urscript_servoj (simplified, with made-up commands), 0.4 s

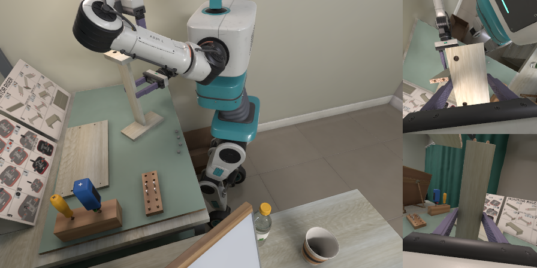R joints 30 35 -67 112 -144 0 5, 432 97 973, 41 91 1, 91 -41 0, 70. L joints 130 39 -87 108 129 -106 -39, 331 148 1206, 0 0 -100, -91 42 0, 100. Torso joints 383. Base. Camera -105 863 1534, 20 -69 -69, -97 -25 -4
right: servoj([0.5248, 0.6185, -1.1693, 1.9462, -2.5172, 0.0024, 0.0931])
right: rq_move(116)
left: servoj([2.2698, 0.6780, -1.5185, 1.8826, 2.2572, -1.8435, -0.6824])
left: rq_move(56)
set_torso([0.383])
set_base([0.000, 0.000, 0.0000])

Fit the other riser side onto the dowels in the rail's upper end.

right: servoj([0.5252, 0.6184, -1.1701, 1.9453, -2.5161, 0.0008, 0.0942])
right: rq_move(136)
left: servoj([2.2042, 0.5680, -1.5394, 1.7179, 2.1674, -1.8418, -0.7571])
left: rq_move(76)
set_base([0.000, 0.000, 0.0004])
